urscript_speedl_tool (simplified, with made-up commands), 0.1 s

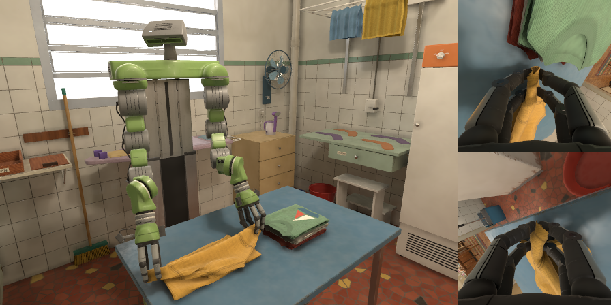R -238 555 701, 17 87 -47, -18 50 85, 0, tips 19 -3 147, 18 12 148, -18 11 147, -18 -5 147. L 89 555 948, 32 87 -39, 69 -49 -53, 0, tips 19 8 147, 18 -7 148, -18 -8 148, -18 8 148. Base. Camera 599, -1 26 97, 100 2 0

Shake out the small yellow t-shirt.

right: speedl(in_tool([0.000, 0.000, 0.000, 0.00, 0.00, 0.00]), a=5)
right: rq_move(255)
right: set_thumb([0.000, 0.000, 0.000])
right: set_index([0.000, 0.000, 0.000])
right: set_middle([0.000, 0.000, 0.000])
right: set_ring([0.000, 0.000, 0.000])
left: speedl(in_tool([0.002, 0.000, 0.003, 0.00, 0.00, 0.00]), a=5)
left: rq_move(255)
left: set_thumb([0.000, 0.000, 0.000])
left: set_index([0.000, 0.000, 0.000])
left: set_middle([0.000, 0.000, 0.000])
left: set_ring([0.000, 0.000, 0.000])
set_base([0.000, 0.000, 0.00])
